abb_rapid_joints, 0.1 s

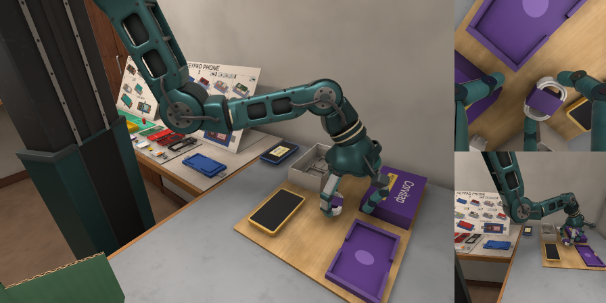R joints -11 12 88 -15 -62 -158, 512 56 899, 0 0 -100, -99 16 0, 79, tips 0 -46 153, 42 24 153, -42 24 153. Torso joints 811. Base. Camera 419 -413 1276, -30 82 -48, 95 30 -7
MoveAbsJ [-10.8,11.7,88.4,-14.7,-62.4,-157.6], vmax, fine, tool0;
g_MoveTo 78.5;
Set_thumb [0.0,-46.3,152.6];
Set_index [41.9,24.2,152.7];
Set_middle [-41.6,24.0,152.9];
Set_torso [811.0];
Set_base [0.0,0.0,0.0];

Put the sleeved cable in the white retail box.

MoveAbsJ [-15.0,12.4,93.6,-18.0,-69.9,-152.4], vmax, fine, tool0;
g_MoveTo 63.7;
Set_thumb [0.0,-46.3,152.3];
Set_index [37.8,22.2,152.7];
Set_middle [-37.8,22.2,152.3];
